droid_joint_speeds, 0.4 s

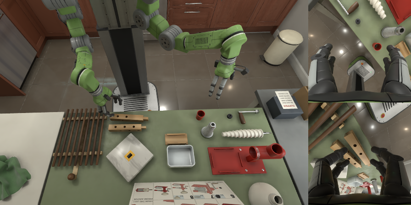R joints -13 -39 69 81 150 127 7, 403 -61 105, 9 28 -96, -81 57 9, 56, tips 18 -36 147, 18 36 147, -18 36 147, -18 -36 147. L joints 43 -20 81 61 122 145 -145, 402 489 210, 15 13 -98, 71 -71 2, 126, tips 18 74 147, 18 -74 147, -18 -74 147, -18 74 147. Torso joints 692. Base. Camera 831 125 854, -50 4 -86, 11 99 -2

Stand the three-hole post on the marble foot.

[0.09, 0.07, 0.08, -0.20, 0.06, 0.03, -0.89, 0.55, 0.000, 0.000, 0.000, 0.000, 0.000, 0.000, 0.000, 0.000, 0.000, 0.000, 0.000, 0.000, 0.00, 0.00, 0.00, 0.00, 0.00, 0.00, 0.00, 0.00, 0.000, 0.000, 0.000, 0.000, 0.000, 0.000, 0.000, 0.000, 0.000, 0.000, 0.000, 0.000, 0.000, 0.000, 0.000, 0.000]
